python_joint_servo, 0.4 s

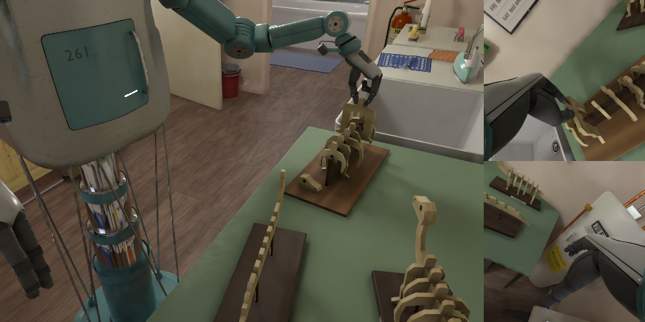R joints 10 42 0 133 36 -95 27, 401 -315 1098, 0 0 -100, 100 0 0, 96, tips 15 -12 123, 21 106 124, 4 106 125. L joints 12 47 20 80 50 -70 -15, 447 583 1028, 0 0 -100, -99 -12 0, 3, tips 15 -34 124, 16 -60 125, 6 -44 68. Torso joints 457. Base. Camera 825 -382 1446, -55 64 -53, 76 65 0
right.servo_j([0.170, 0.738, -0.001, 2.321, 0.628, -1.650, 0.478])
right.gripper.move(0.096)
right.move_thumb(0.015, -0.012, 0.123)
right.move_index(0.021, 0.106, 0.124)
right.move_middle(0.004, 0.106, 0.125)
left.servo_j([0.207, 0.821, 0.342, 1.401, 0.864, -1.228, -0.256])
left.gripper.move(0.003)
left.move_thumb(0.015, -0.034, 0.124)
left.move_index(0.016, -0.060, 0.125)
left.move_middle(0.006, -0.044, 0.068)
torso.move(0.457)
base.move(0.000, 0.000, 0.000)

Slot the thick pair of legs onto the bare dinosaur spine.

right.servo_j([0.170, 0.738, -0.001, 2.319, 0.627, -1.648, 0.477])
left.servo_j([0.294, 0.865, 0.294, 1.654, 0.816, -1.461, 0.006])
left.gripper.move(0.000)
left.move_thumb(0.016, -0.045, 0.120)
left.move_index(0.017, -0.049, 0.121)
left.move_middle(0.006, -0.044, 0.064)
